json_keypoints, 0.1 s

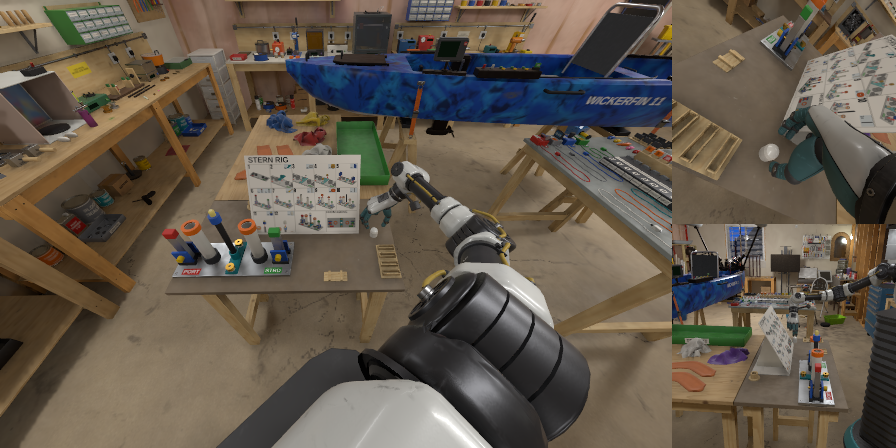R 388 -552 924, 0 0 -100, 64 77 0, 46, tips 15 16 124, 24 77 125, 6 77 125, -10 41 66, -21 39 60. Base. Head -41 47. Camera 51 -60 1546, 51 -45 -73, -66 -75 0
{"arm": {"points": [388.1, -552.2, 1043.7, 366.4, -577.1, 923.7, 408.7, -526.8, 923.6], "thumb": [14.8, 16.4, 124.4], "index": [23.6, 76.8, 125.4], "middle": [5.9, 77.4, 125.0], "ring": [-9.7, 40.6, 65.9], "little": [-21.0, 39.2, 59.7]}, "base": [0.0, 0.0, 0.000], "head": [-0.720, 0.817]}

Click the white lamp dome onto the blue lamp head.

{"arm": {"points": [388.4, -552.3, 1039.3, 366.6, -577.1, 919.3, 409.1, -526.9, 919.3], "thumb": [15.0, 15.9, 124.3], "index": [23.5, 76.8, 125.3], "middle": [5.9, 77.5, 125.0], "little": [-20.7, 39.2, 59.8]}, "base": [0.0, 0.1, 0.000], "head": [-0.717, 0.818]}
